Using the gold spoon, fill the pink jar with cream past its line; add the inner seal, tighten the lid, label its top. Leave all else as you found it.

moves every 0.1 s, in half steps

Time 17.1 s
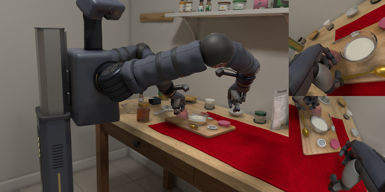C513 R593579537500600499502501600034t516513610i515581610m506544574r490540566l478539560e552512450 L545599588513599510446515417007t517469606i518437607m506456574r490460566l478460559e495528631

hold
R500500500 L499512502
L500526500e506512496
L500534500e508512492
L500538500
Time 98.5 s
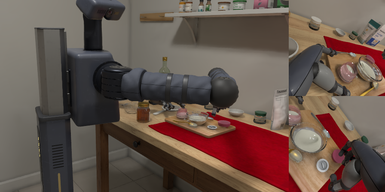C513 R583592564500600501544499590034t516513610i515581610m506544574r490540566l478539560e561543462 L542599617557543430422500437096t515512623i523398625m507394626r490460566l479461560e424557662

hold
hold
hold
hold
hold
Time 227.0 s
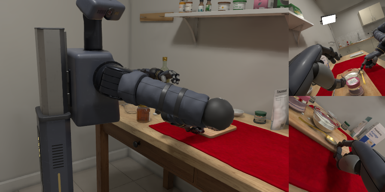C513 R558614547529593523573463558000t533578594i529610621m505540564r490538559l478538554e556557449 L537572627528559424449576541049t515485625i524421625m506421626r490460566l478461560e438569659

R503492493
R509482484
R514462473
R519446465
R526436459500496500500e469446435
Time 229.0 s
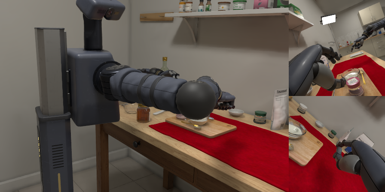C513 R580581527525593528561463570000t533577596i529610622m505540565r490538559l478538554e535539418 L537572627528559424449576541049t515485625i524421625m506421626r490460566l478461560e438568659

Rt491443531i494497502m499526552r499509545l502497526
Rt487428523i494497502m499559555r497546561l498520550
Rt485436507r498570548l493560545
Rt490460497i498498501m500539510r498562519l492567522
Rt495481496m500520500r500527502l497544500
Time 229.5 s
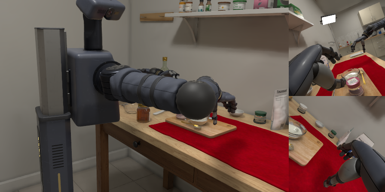C513 R580581527524593528561463570085t518499626i522607624m504593626r488587624l474572610e535539418 L537572627528559424449576541049t515485625i524421625m506421626r490460566l478461560e438568659

Rt498493498r500511498l500515495
Rr500504499l500507496
hold
hold
hold
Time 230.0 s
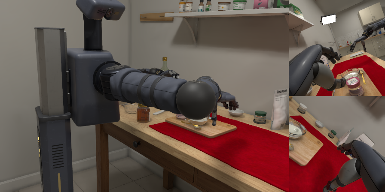C513 R580581527525593528561463570096t515488623i521606624m504607625r487607622l472601604e535539418 L537572627528559424449576541049t515485625i524421625m506421626r490460566l478461560e438568659

hold
hold
hold
hold
hold
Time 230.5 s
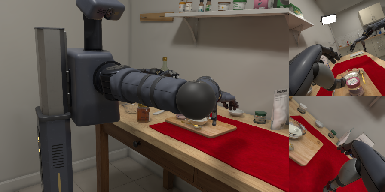C513 R580581527525593528561463570096t515488623i521606624m504607625r487607622l472601604e535539418 L537572627528559424449576541049t515485625i524421625m506421626r490460566l478461560e438568659

hold
hold
hold
hold
hold
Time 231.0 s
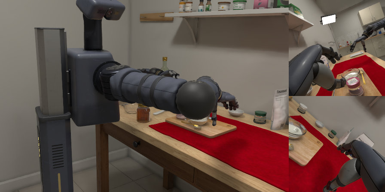C513 R580581527525593528561463570096t515488623i521606624m504607625r487607622l472601604e535539418 L537572627528559424449576541049t515485625i524421625m506421626r490460566l478461560e438568659

done
